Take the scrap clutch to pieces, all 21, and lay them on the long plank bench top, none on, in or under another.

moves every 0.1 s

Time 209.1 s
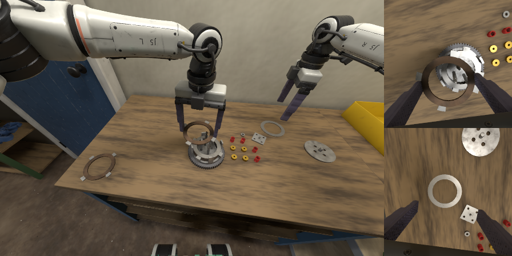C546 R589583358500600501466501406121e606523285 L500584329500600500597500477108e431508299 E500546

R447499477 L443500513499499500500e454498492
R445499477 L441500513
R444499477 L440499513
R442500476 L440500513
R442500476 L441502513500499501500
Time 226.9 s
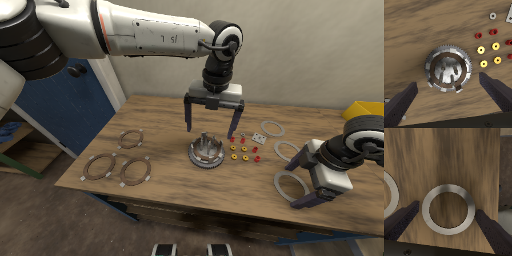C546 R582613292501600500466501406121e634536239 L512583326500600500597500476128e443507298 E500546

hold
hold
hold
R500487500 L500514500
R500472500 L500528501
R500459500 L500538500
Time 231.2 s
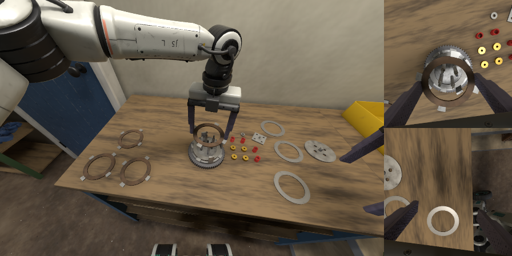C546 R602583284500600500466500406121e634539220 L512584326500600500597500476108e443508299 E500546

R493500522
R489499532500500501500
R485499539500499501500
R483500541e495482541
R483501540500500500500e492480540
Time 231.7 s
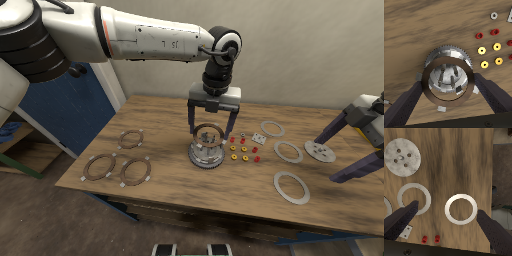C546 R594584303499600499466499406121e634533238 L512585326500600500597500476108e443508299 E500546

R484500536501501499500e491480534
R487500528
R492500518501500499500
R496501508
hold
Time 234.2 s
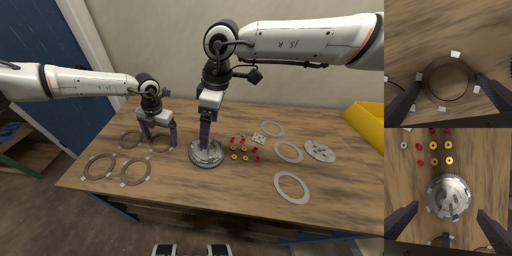C546 R512582326500600500465500406121e581511296 L463614341500600500594500467122e407523297 E500546

hold
L500501500
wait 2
R500515500 L500487500
R499531500 L500473500
R499541500 L500460500
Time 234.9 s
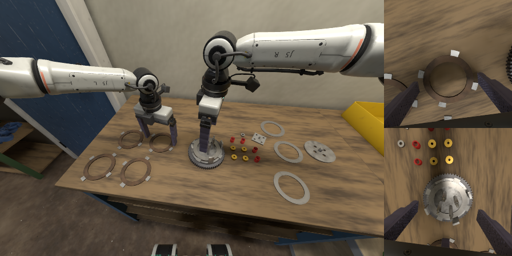C546 R512589326500600500466500406121e581515297 L463608341500600500594500467122e406521296 E500546

R500543500 L500455500
R500537500 L500458500
R500528500 L500467500500500500500e501483495
R500515500 L500481500
R500505500
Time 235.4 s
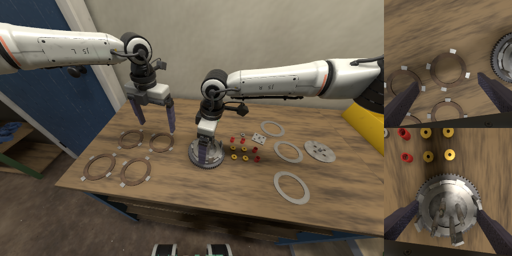C546 R512606326500600500466500406121e580523299 L463589341500600500594500467122e405512294 E500546

R500501500
hold
hold
R500500500500501500460
R500500500500501500460
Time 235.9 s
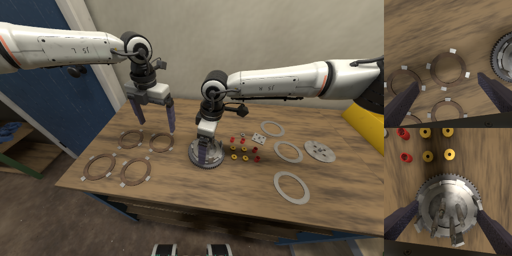C546 R512606326500600500465500406121e580523299 L463589341500600500594500467122e406512294 E500546

R500500500500500500460
hold
R500500500500500500460
R500500500500500500490
R500499500500500500490
R500491500500500500490
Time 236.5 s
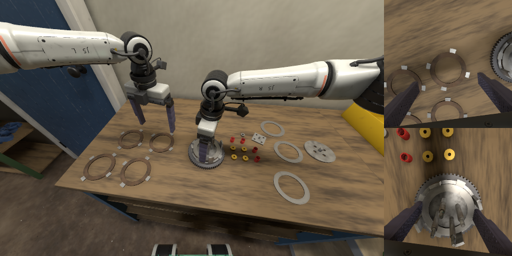C546 R512606326500600500465500406104e580523299 L463589341500600500594500467122e406512294 E500546

R500481500
R500469500e500482496
R500460500
R500460500
R500468500
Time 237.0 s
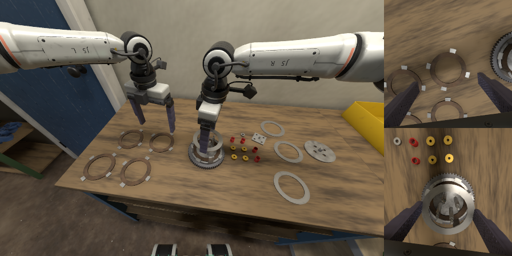C546 R512589326500600500465500406104e581515297 L463589341500600500594500467122e406512294 E500546

R500482500
hold
hold
hold
R510499492 L506489498
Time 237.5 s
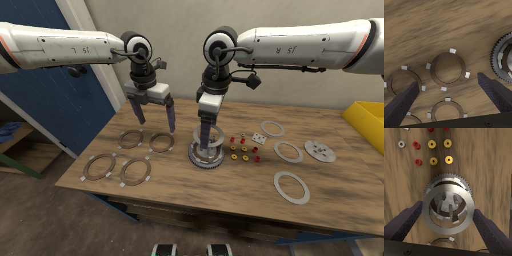C546 R512585326500600500465500406104e581513296 L464588340500600500594500467122e406512294 E500546

R521497481 L514480496
R532497472 L532483491500498500500
R538499466 L547493486500497500506
R541500464 L556499483500497500500e539492509
R541502463e542501470 L558500483500497500500
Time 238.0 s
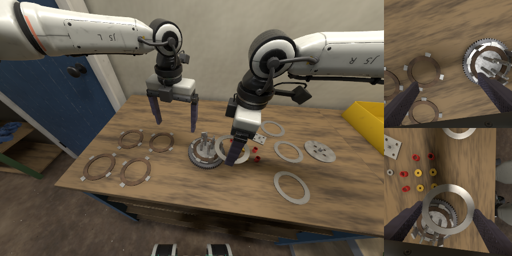C546 R531584309499600501465501406104e600512286 L486583334500600500596500471122e418507296 E500546

R540508464 L558500483500497500500
R537515466 L556500483500497499500
R531525472 L549500486500497499500
R523533479 L538500489
R515539486 L521500494500499500500
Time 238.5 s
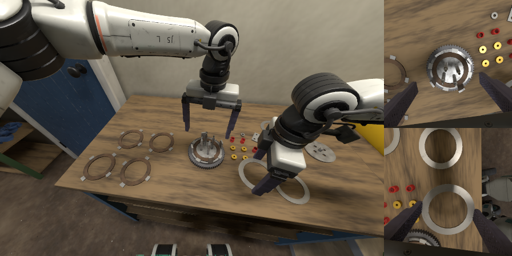C546 R547597294500600500465500406104e618520272 L511583326500600500597500475128e441507299 E500546

R508540492
R503536497e500513503
R501529499e497509505
R500520500500500500500
R500512500500500500517
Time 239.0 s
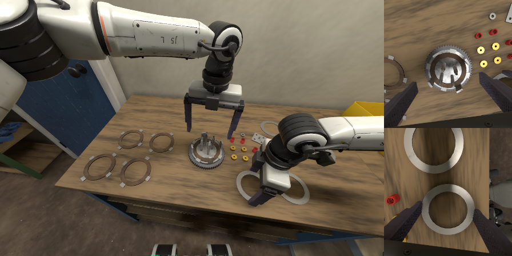C546 R549613292500600500465500406104e619527272 L512583326500600500597500475128e442507299 E500546

R500505500
hold
hold
hold
hold
hold
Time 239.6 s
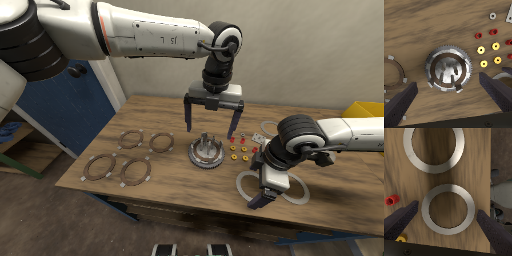C546 R549614292500600500465500406121e619528273 L512583326500600500597500475128e442507299 E500546

hold
R500487500 L500515500
R500473500 L501531500
R502461501 L501542499500500499500
R506454502 L500543500e502517505
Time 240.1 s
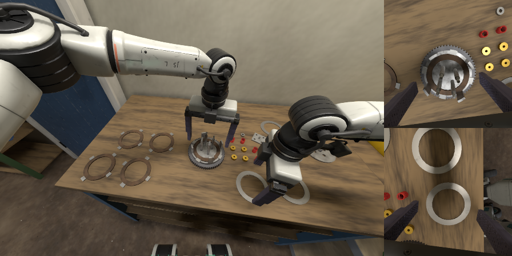C546 R549601293500600500465500406121e620524270 L512597326500600500597500476128e443513301 E500546

R511451504e507482483 L500537500
R518453506e509485480 L501528499
R528460509 L500516499
R537469512499500500507 L500506500
R545481515
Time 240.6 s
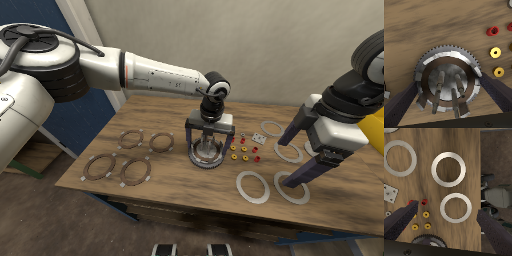C546 R564579298499600500465500406121e626520258 L512607326501600500597499476128e444518302 E500546

R550491517
R552497517
R551500517
R544501515
R534501512
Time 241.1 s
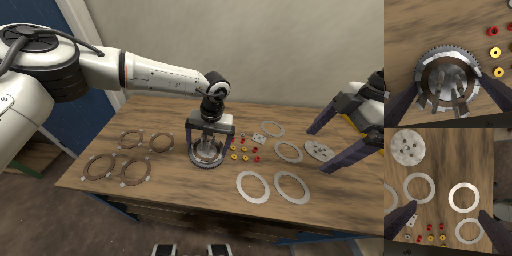C546 R589578306499600499465499406128e631527246 L512607326501600500597499476128e444518302 E500546

R518501507
R506500502
hold
L500500500500500500460
L500500500500500500460
L500500500500500500460
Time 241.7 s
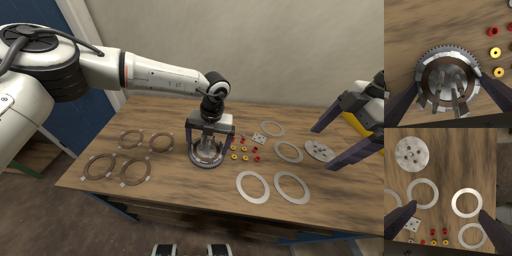C546 R593578307500600500465500406128e632527245 L512607326501600500597499476128e444518302 E500546

hold
L500500500500500500460
L500500500500500500490
L500499500500500500490
L500491500500500500490
L500481500
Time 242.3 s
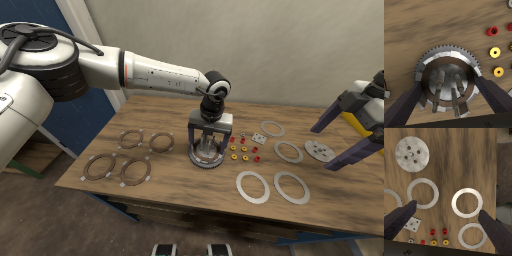C546 R593578307500600500465500406128e632527245 L512605326501600500597499476108e443517302 E500546

L500468500
L500459500
L500459500
L500466500
L500481500
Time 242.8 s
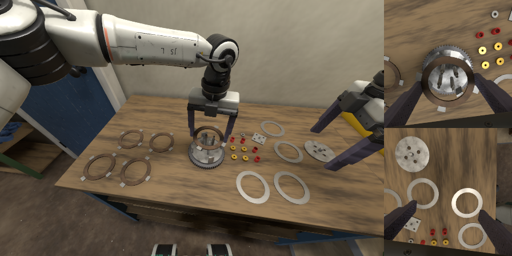C546 R593578307500600500465500406128e632527245 L512586326501600500597499476108e442509299 E500546

hold
L500500500
hold
L499500499
L489499492
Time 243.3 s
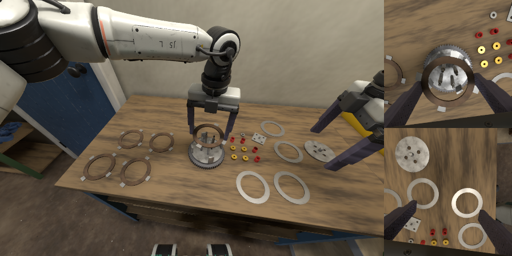C546 R592578307500600500465500406128e632527245 L511585325501600500597499476108e442508299 E500546

L478497483500501500500
L467497474500502500500
L459499468500503501500e457487490
L456505466499503501500e456490488
R500500500 L458512467499503501500
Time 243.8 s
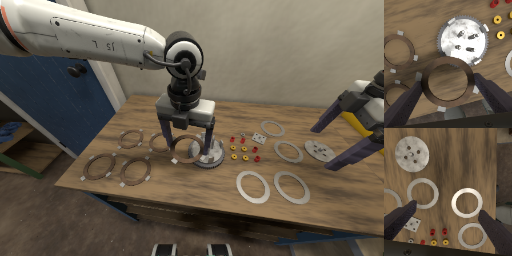C546 R593578307500600500465500406128e632527245 L491585310501600501596500471108e421502295 E500546

L465524472499502501500
L474534479499502501500
L484541487
L491542493e499516507
L496538497e504516508
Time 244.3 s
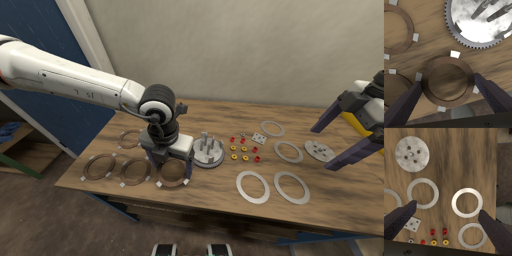C546 R593578307500600500465500406128e632527245 L481605302500600500595500469108e411509295 E500546

L500531499e505514507
L501522501e504510505
L500512501500500500514
L500505500
hold
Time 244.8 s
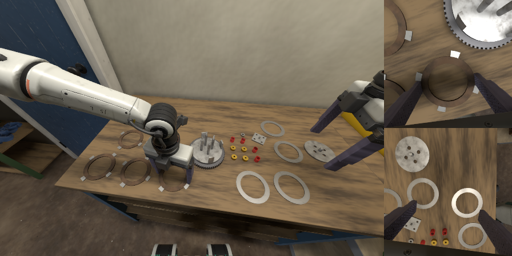C546 R593578307500600500465500406128e632527245 L481613302500600500595500469108e413514297 E500546

hold
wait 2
L499501500
hold
hold
L499485500
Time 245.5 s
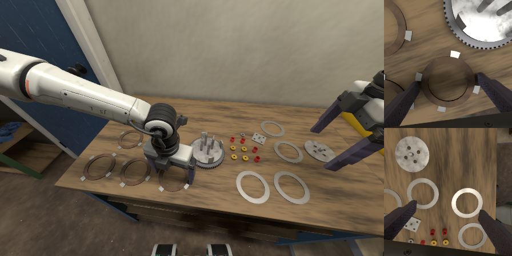C546 R593578307500600500465500406128e632527245 L481613302500600500595500469122e413514297 E500546

L499467500
L496453502
L491448505500500500500e484476483
L482449510e478479480
L472455515e472487479
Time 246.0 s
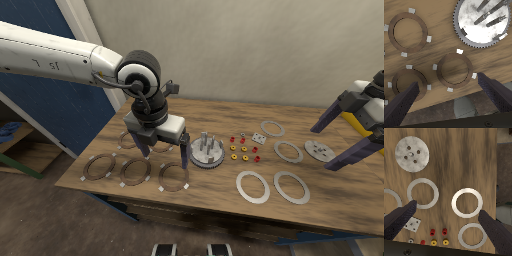C546 R592578307500600500465500406128e632527245 L475587305500600501595500469122e405503290 E500546

L461465520e469496479
L453476525500500500507e467503479
L448487528e468509480
L446495529e472512482
L445499529500499501500e476513484
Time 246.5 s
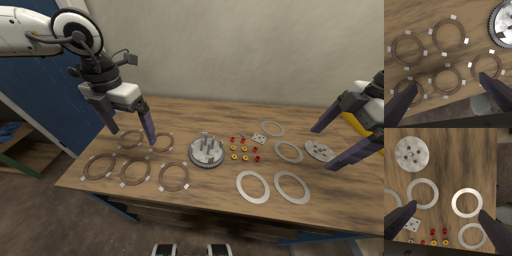C546 R593578307500600500465500406128e632527245 L448578319501600500595499469128e387506278 E500546

L446501529e480512486
L453501525e486510490
L463501520e491507493
L479501511
hold
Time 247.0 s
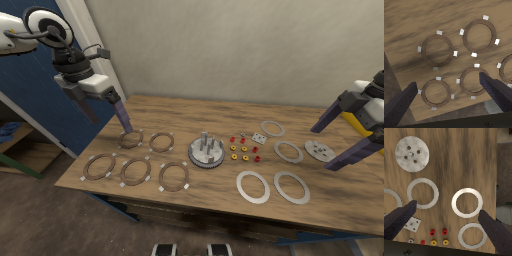C546 R593578307500600500465500406128e632527245 L429578329501600500595499470128e379511273 E500546

hold
hold
hold
hold
hold
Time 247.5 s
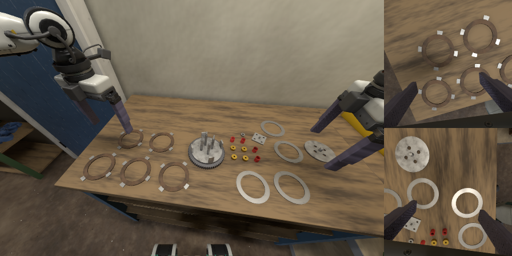C546 R593578307500600500465500406128e632527245 L429578329500600500595500470128e379511273 E500546

hold
hold
hold
hold
hold
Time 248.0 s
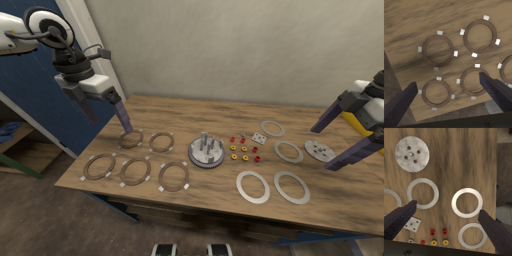C546 R593578307500600500465500406128e632527245 L429578329500600500595500470128e379511273 E500546

done
